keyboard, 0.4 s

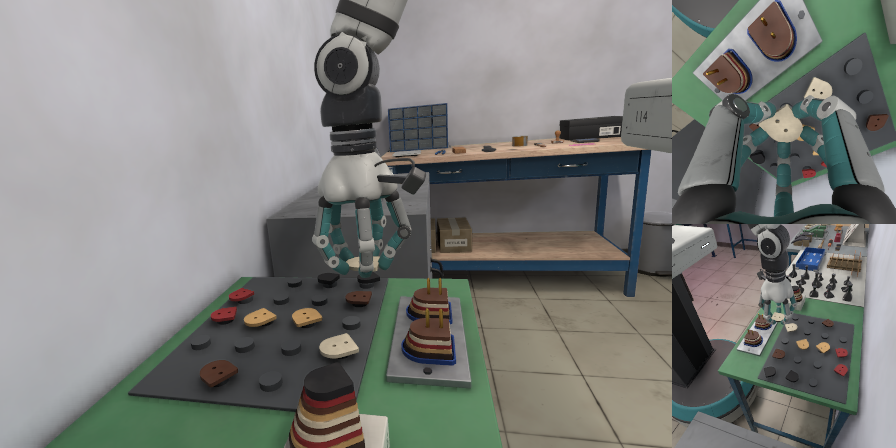R 19 192 517, 0 100 0, -97 0 24, 41, tips 0 -29 146, 27 -8 146, 17 23 146, -17 23 146, -27 -8 146. Base. Camera 303, -2 26 97, 100 9 0

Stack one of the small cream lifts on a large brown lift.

> d83 f17 w21 x15 index 1 -1 0
